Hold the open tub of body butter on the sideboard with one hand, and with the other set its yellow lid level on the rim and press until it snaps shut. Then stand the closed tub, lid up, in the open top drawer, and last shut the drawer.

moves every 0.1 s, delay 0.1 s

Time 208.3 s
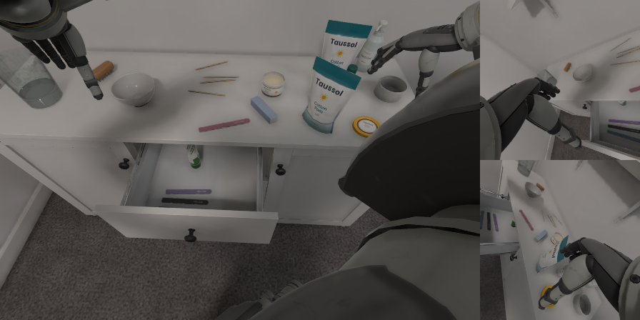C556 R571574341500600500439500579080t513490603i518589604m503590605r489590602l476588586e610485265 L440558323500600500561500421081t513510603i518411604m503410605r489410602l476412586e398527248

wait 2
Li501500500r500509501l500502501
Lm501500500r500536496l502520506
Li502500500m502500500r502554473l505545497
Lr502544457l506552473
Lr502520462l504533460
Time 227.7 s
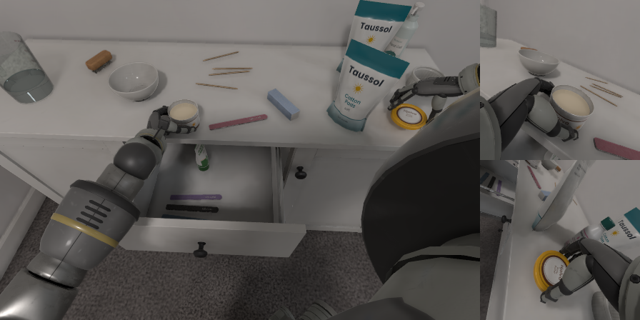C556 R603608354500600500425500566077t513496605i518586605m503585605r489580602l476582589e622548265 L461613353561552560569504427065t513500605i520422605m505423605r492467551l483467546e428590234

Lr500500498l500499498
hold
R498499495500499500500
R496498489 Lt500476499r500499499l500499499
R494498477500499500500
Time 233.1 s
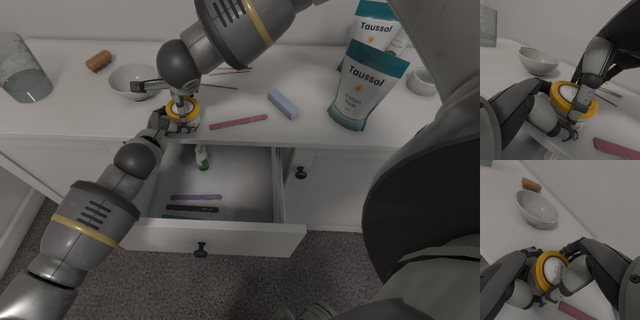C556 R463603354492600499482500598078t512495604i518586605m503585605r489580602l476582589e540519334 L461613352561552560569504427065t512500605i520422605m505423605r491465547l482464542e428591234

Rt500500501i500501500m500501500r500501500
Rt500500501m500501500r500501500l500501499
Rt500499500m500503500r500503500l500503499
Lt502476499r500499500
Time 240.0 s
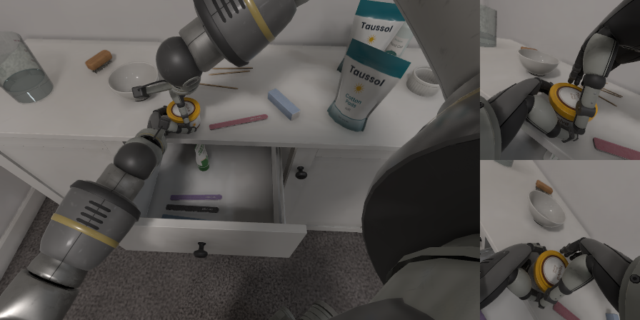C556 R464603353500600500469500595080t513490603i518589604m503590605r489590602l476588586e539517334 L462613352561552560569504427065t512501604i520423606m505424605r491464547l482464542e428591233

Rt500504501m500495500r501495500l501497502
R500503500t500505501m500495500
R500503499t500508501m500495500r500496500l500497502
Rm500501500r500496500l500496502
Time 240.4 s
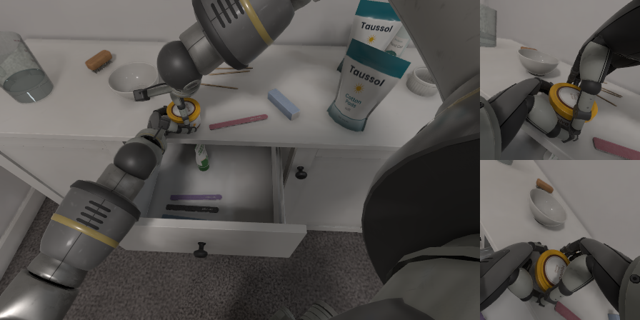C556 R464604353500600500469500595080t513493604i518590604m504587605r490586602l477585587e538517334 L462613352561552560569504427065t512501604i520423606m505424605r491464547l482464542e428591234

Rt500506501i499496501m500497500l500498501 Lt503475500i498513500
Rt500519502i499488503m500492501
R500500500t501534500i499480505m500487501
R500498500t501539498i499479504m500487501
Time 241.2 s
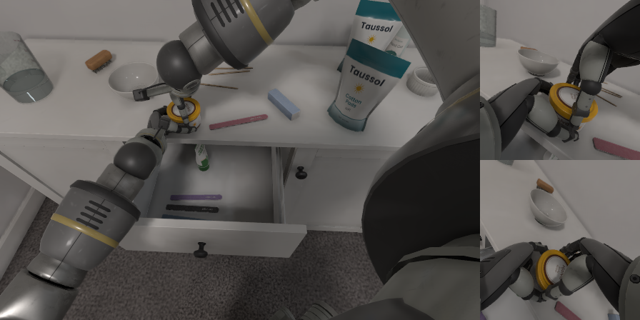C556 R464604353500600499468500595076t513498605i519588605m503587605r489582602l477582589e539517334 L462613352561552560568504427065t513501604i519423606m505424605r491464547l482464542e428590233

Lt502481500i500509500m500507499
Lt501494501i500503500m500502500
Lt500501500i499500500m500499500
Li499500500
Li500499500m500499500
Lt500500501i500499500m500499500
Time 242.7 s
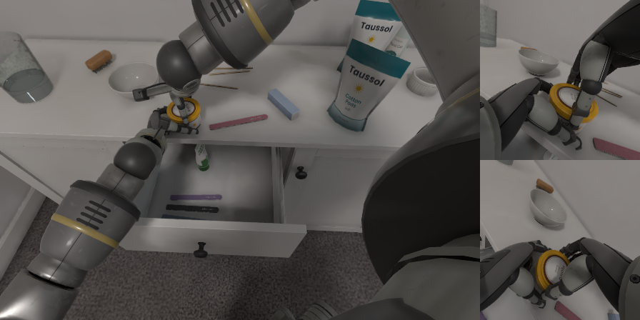C556 R464604353500600499469501595076t514498605i519588605m503586605r489581602l477582589e539517334 L462613352561552560569504427081t513511603i519411605m505411605r492466553l482467548e428591234

Rt499538497i498480504 L495497496500500501500r500500501l500500504
R500499500 L490494490500500502500i500499500r500500501l500500503
R501493499 L482487481500500504500l501500500
R502487497500498500500 L478483471501500507500
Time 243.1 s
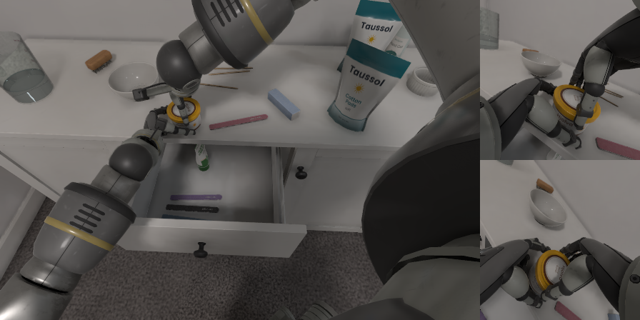C556 R464604353500600499469501595076t513498605i518588605m503586605r489582602l477582589e539517334 L459612350560553560569505427081t513510603i519411604m505410605r492466555l482468552e426590231

R506486488501492500500 L484485460501500511500
R512489478500487500500 L494492451501500514500l500500499e483504459
R516494472500484500500e527498498 L504497449502500516500l500500499e490507458
R517498470500482500500 L512501449502500516500e498510460
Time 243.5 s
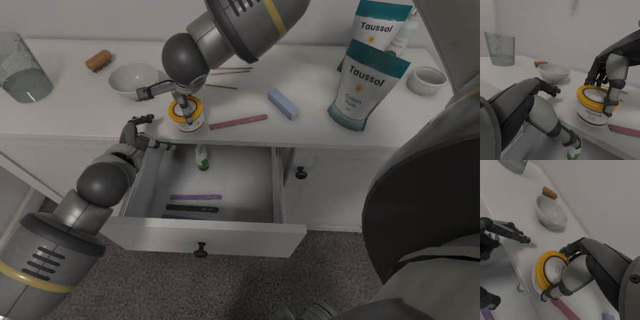C556 R467599348500600499459500591076t513498605i518587605m503586605r489582602l477582589e544513333 L453606333551561561567516428081t513510603i519412605m505410605r492466555l483467551e416591217

R518502471500482500500 L516505449501500516500l500500499e502512461
R519500473500482500500r502495500 L515504449501500516500e504510461
R522500474500482500500 L515504449502500516500e505507461
R524500477500482500500 L516504449502500517500e506505461
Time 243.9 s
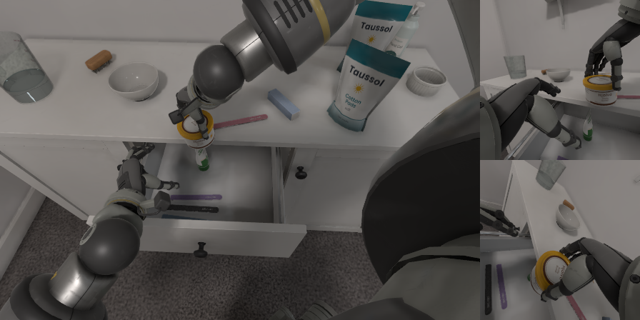C556 R475599335500600500435500576076t513498605i518587605m503586605r489582602l477582589e557514332 L458608311534570562561534428081t513510603i519412605m505410605r492466555l482467550e417596199

R526501480500482499500 L516505449501499517500e507504461
R528502482499482499500 L515505449501499516500e508502461
R528504484499482500500 L515507450502500516500e509500461
R527507485500482500500 L515510452502500517500e510498462
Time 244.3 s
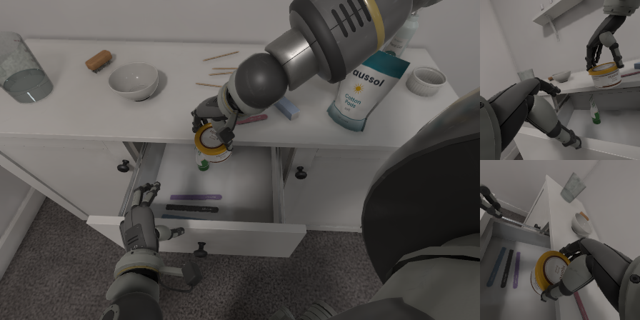C556 R486599326501600500417501555076t513498605i519587605m503586605r490582602l477582589e572515328 L464610288515575564551550430081t513510603i519412605m505410605r492466555l482467550e420598182

R523515488500482500500 L514517458502500518500e512498467
R519523490500483500500 L512526466502500518500e513499475
R513535494500483500500 L508539481501500517500e513504488
R507544497500483500500 L505547495501499516500e514508501
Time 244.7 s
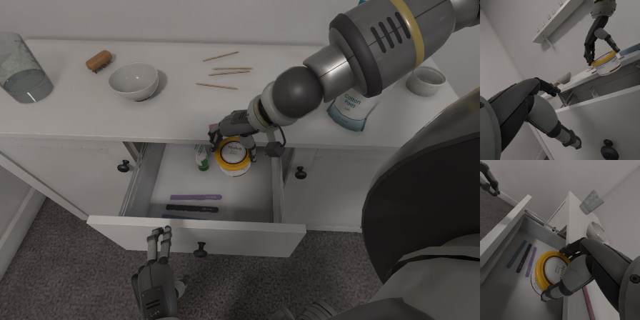C556 R496606320500600500405500531076t513498605i519587605m503586605r490582602l477582589e583518323 L470617270495575566536563431081t513510603i519412605m505410605r492466555l482467550e425597167

R502550499500484499500 L503549504501499513500
R500551500500487500500 L502544508501500509500
R500552500499492500500t500537497i497481503m502485500r501494501 L501533508501500505500
R501550500500496500500 L500520507500500502500
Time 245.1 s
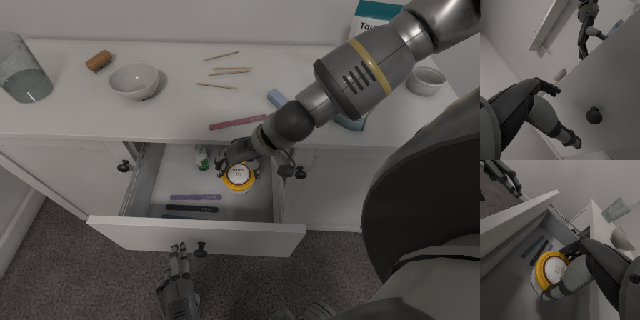C556 R498627320500600500400500508076t513498605i519587605m503586605r490582602l477582589e576528328 L471638270479571567523570433081t513510603i519412605m505410605r492466555l482467550e431601170

R500540500e487529502 L500509504
R500530500e479514506
R499525500t501539497i497484503m502487500e473507508
R501525499e470506508
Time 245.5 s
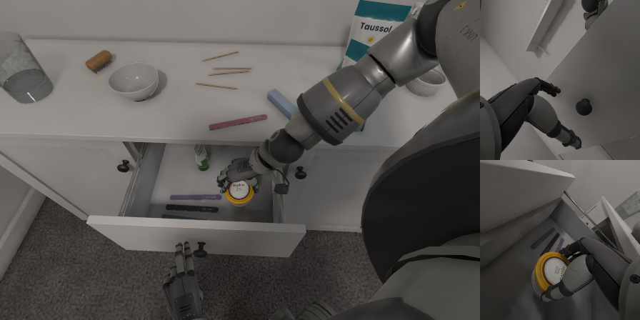C556 R498645320500600500400500504076t512497605i518585605m503585606r490581602l477582589e569540329 L471643272478571567522571433081t513510603i519412605m505410605r492466555l482467550e433603172

R500521500e470504507
R499516500e473503506
R499511500e480502504
R500506500e488501502
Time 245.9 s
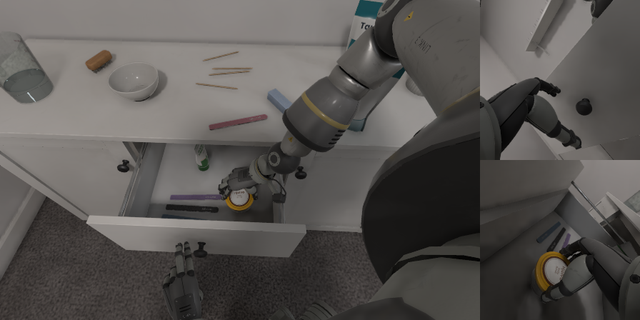C556 R498655320500600500400500504076t512497605i518586605m504585606r490581602l477582589e557543332 L471643272478571567522571433081t513510603i519412605m505410605r492466555l482467550e433603172

Re495501500
hold
hold
hold
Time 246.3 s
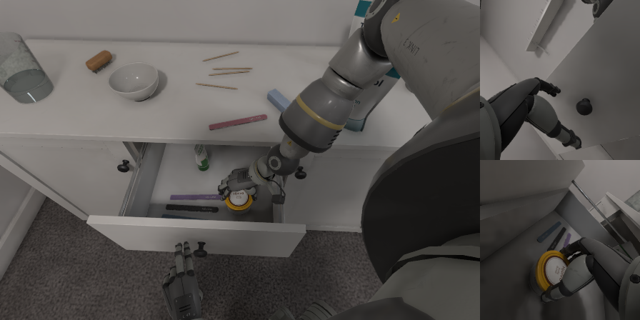C556 R498656320500600500400500504077t512497605i518587605m504585605r490581602l477582589e554543333 L471643272478571567522571433081t513510603i519412605m505410605r492466555l482467550e433603172

hold
hold
hold
hold
Rt502539497i498483503m500488500
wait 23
Ri498484503r500495500
hold
hold
Rm501487500r501497500
hold
hold
hold
hold
hold
hold
hold
hold
hold
hold
Rt500539497r502496501
hold
hold
hold
hold
hold
hold
hold
hold
hold
hold
hold
hold
hold
hold
hold
Ri499485503
hold
hold
hold
hold
hold
hold
R501502500t499524500i499491502m501492500r501498500
R501500500t500504500i500499500m500499500r500499500
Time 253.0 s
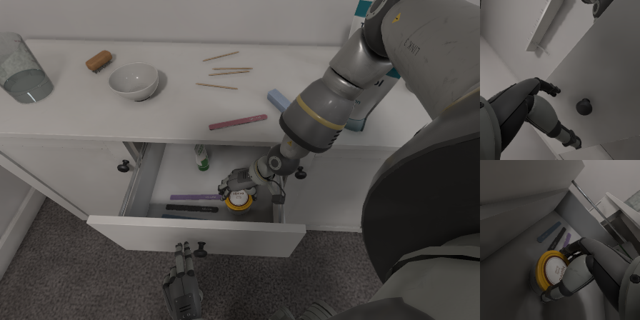C556 R498656320499600500400499504076t513497605i518587605m503585605r489581603l477582589e554543333 L471643272478571567522571433081t513510603i519412605m505410605r492466555l482467550e433603172

Rt500499500i500501500m500501500r500501500
R501499499l500501500
R501494499t500500501i500502499m500501500r500502500l500501499
R500486500m500501500r500502500l500502499
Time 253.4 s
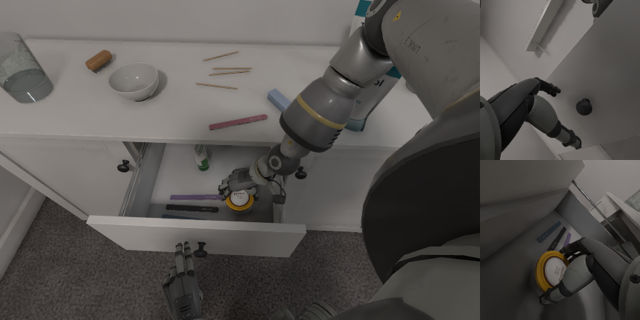C556 R498655319500600500400500504080t513494604i518588605m503587605r489582603l477583589e554542333 L471643272478571567522571433081t513510603i519412605m505410605r492466555l482467550e433603172

R500473501t500499500m500502500r500503500l500503498e500474503
R500462500t500497499r500506500l500505497e501463503
R500455500t500496499i500503499m500502500l499505497e504457501
R500452500r500504499e506454498
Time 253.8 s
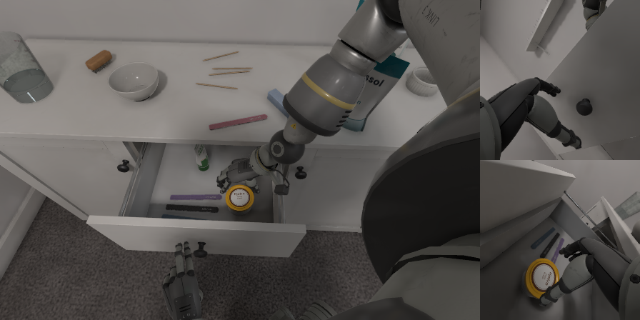C556 R498642320500600500400500504080t512492604i518586605m503588605r489587603l477583588e555531334 L471643272478571567522571433081t513510603i519412605m505410605r492466555l482467550e433602172

R500451500l499504498e506453495
R501450500e508453491
R503451503t500499500r500501500e513454487
R506452507i499502499
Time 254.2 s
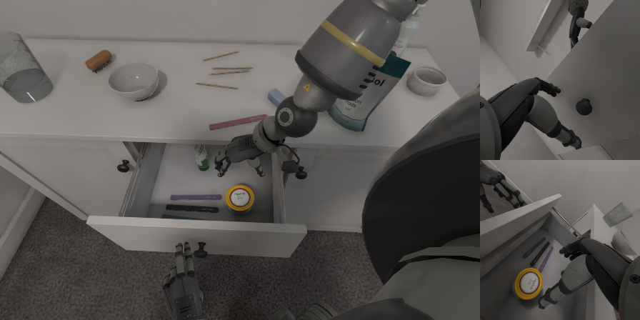C556 R499619320500600500400500504080t512490603i518587605m503589605r489589602l476587586e558510331 L471642271478571567522571433081t513510603i519412605m505410605r492466555l482467550e433602172

R510457512
R513465515
R512476513i500503499
R508486509
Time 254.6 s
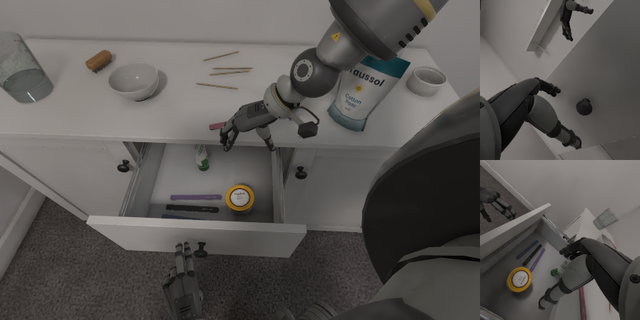C556 R503602325500600500400500504080t512489603i517586605m503589605r489590602l476588586e570495323 L471643271478571567522571433081t513510603i519412605m505410605r492466555l482467550e433602172

R504494505
hold
hold
hold
hold
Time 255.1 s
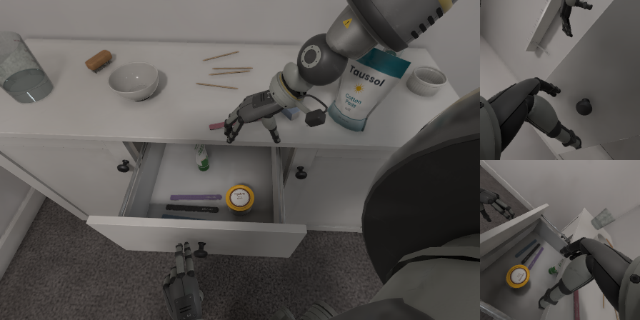C556 R505600327500600500400500504080t512489603i517589604m503589605r489590602l476588586e574493320 L471643271478571567522571433081t513510603i519412605m505410605r492466555l482467550e433602172

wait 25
L500500503
L500500506
L500500512
L501500517
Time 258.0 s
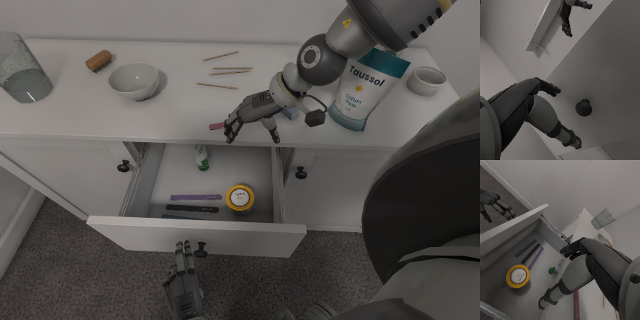C556 R505600327500600500400500504080t512489603i517589604m503589605r489590602l476588586e574493320 L471643273478571567522571433081t513510603i519412605m505410605r492466555l482467550e433603173

L501500522e503504518
R500500501 L501500527500501500500
L502500534i502498499
L502501539i502497499
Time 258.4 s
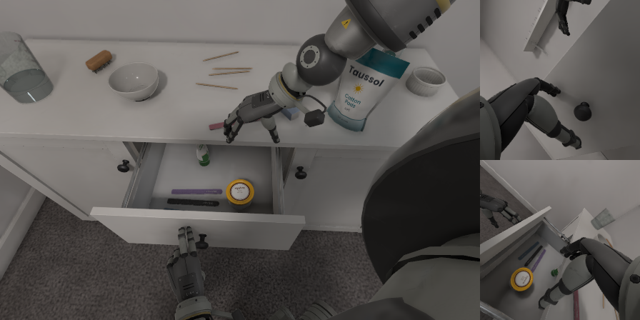C556 R505600327500600500400500504080t512489603i517589604m503589605r489590602l476588586e574494321 L471643282478570568521571433081t513510603i519413605m505410605r492466555l482467550e435605180

L502500543
L503500545i502496499
L503500545e511502538
L502500545500500500500i502497499e510500539
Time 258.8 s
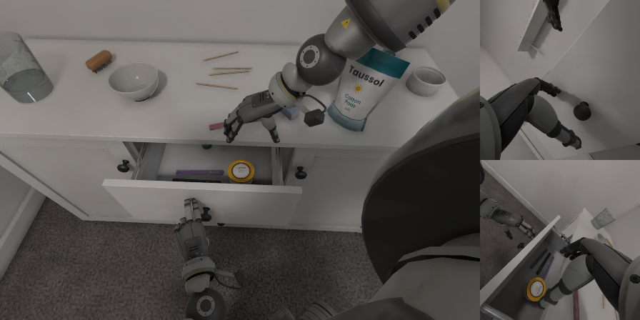C556 R505600327500600500400500504080t512489603i517589604m503589605r489590602l476588586e574494321 L472643300479571568521571433081t513510603i519412605m505410605r492466555l482467550e440608193

L502500544i502497499e512499538
L502500543e513497537
L502499539
L502499534i501498499
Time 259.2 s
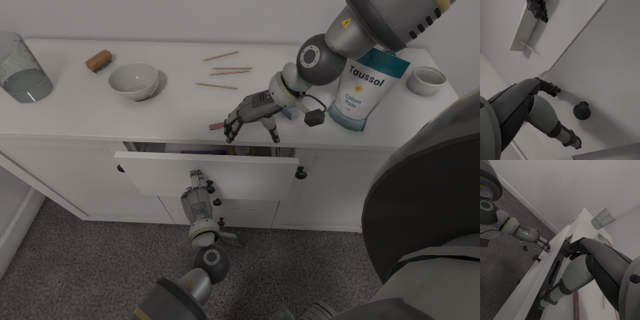C556 R505600327500600500400500504080t512489603i517589604m503589605r489590602l476588586e574493320 L473643320478570568521571433081t513510603i521411604m505410605r492466555l482467550e445607210

L502501527i499500500
L501501520i499501500
L500500513
L500500508
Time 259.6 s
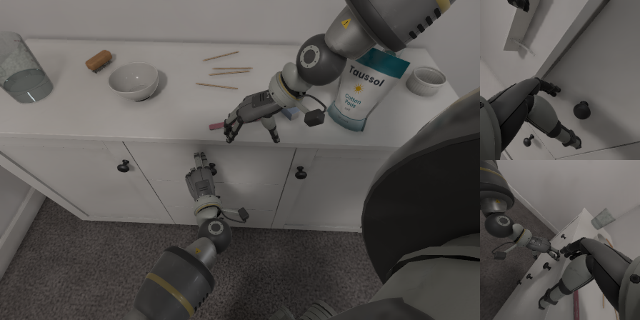C556 R505600327500600500400500504080t512489603i517589604m503589605r489590602l476588586e574494321 L474643332479570568521571433081t513510603i520411604m505410605r492466555l482467550e450605221

L499501507
Li503494498
Li503493498
Li504491497
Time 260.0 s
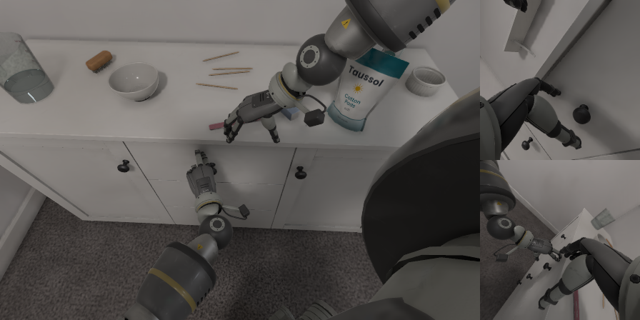C556 R505600327500600500400500504080t512489603i517589604m503589605r489590602l476588586e574494321 L474642334479569569521572434081t513510603i517416606m505410605r492466555l482467550e450605223

hold
Li505490496
Li506490496
Li506489496
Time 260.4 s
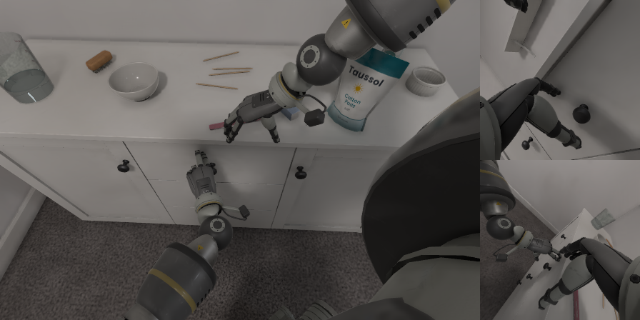C556 R505600327500600500400500504080t512489603i517589604m503589605r489590602l476588586e574494321 L474643333479569569521572434081t513510603i518415606m505410605r492466555l482467550e450605223

hold
Li506488495
L499501504i507488495
L499500497i507487494
L499497487
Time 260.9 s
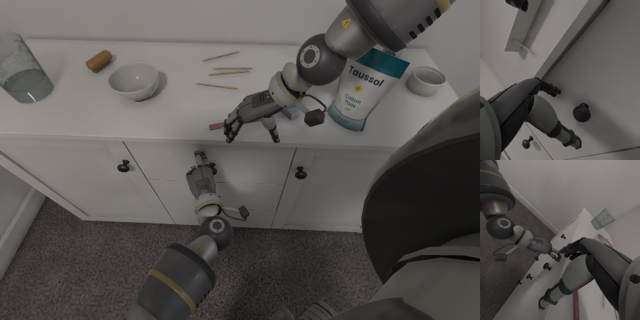C556 R505600327500600500400500504080t512489603i517589604m503589605r489590602l476588586e574494321 L474643333478569569521572434081t513510603i520413605m505410605r492466555l482467550e450605222

L499494472i504490495
L498495465i498501501e484506469
L498496472i496505502e487503477
L499497483i496506503
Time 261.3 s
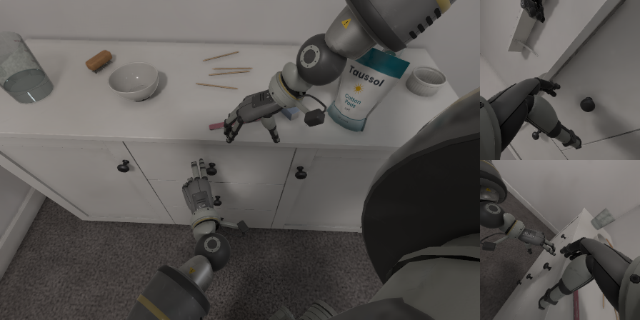C556 R505600327500600500400500504080t512489603i517589604m503589605r489590602l476588586e574494321 L473640321479570568521571433081t513510603i523405602m505410605r492466555l482467550e446607212

hold
L500500498i499502501
hold
hold
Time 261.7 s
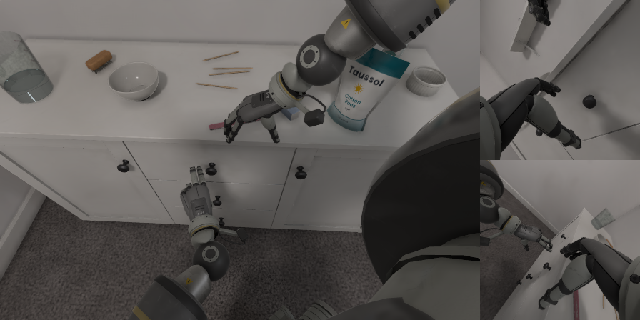C556 R505600327500600500400500504080t512489603i517589604m503589605r489590602l476588586e574494321 L473640318479571568521571433081t513510603i520410604m505410605r492466555l482467550e444607208

hold
hold
hold
hold
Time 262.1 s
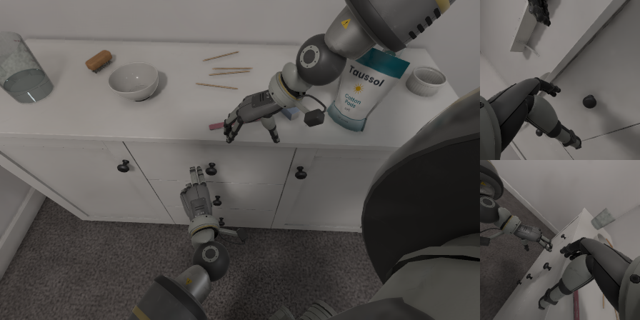C556 R505600327500600500400500504080t512489603i517589604m503589605r489590602l476588586e574494321 L473640318479571568521571433081t513510603i520411604m505410605r492466555l482467550e444607208

hold
hold
hold
hold
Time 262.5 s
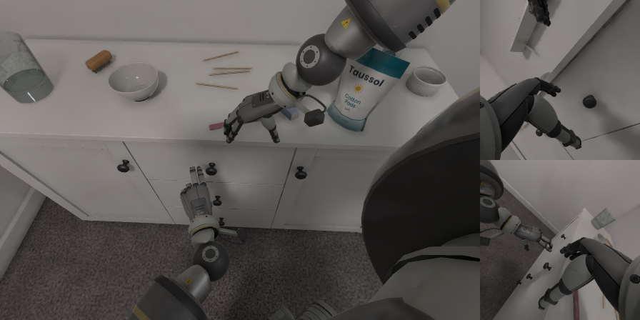C556 R505600327500600500400500504080t512489603i517589604m503589605r489590602l476588586e574494321 L473640318479571568521571433081t513510603i520411604m505410605r492466555l482467550e444607208

done
